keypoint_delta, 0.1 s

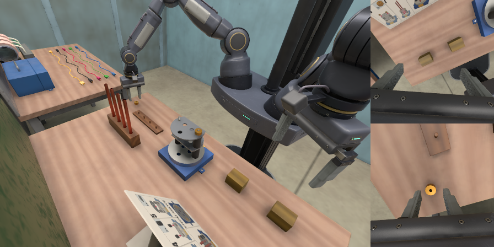R -246 506 811, 0 100 -1, -87 0 -50, 42. L 243 270 233, 0 100 0, -19 0 98, 110. Base. Camera 552, 3 64 77, 100 -5 0

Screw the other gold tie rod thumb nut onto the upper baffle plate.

R501518500504499505496500499 L500500500 B500500500
